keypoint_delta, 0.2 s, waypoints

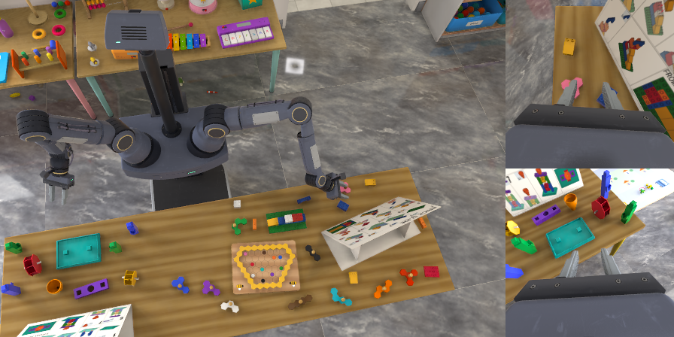R -776 1633 575, -18 68 -71, -97 0 25, 42. L 467 1743 668, 72 69 2, 3 0 -100, 48. Base. Camera 2579, 2 91 41, 100 -2 0

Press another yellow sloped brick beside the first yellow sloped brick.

R500500500 L546505527499500495502500495 B500500500
